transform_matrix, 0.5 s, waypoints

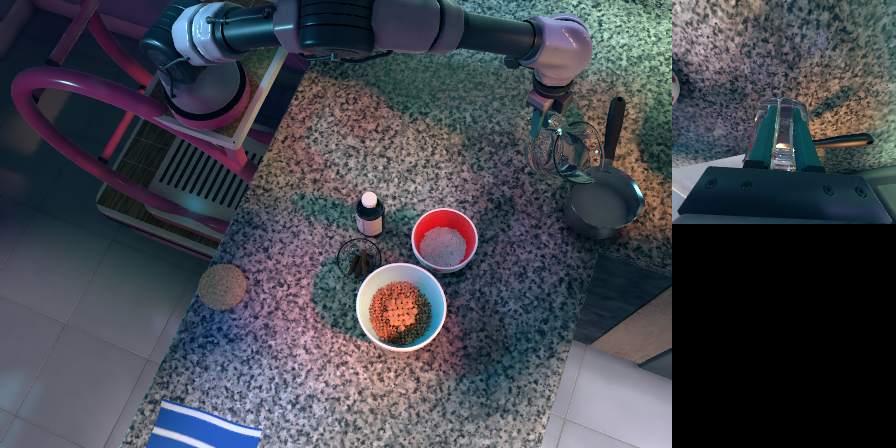R 903 37 140, 7 -3 -100, 37 93 0, 20. Camera 870 -692 1327, -21 31 -93, 92 38 -8
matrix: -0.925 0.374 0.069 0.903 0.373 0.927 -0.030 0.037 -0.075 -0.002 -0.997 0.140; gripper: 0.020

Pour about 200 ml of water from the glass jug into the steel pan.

matrix: -0.927 0.375 -0.031 0.910 0.374 0.927 0.018 0.036 0.036 0.005 -0.999 0.151; gripper: 0.001
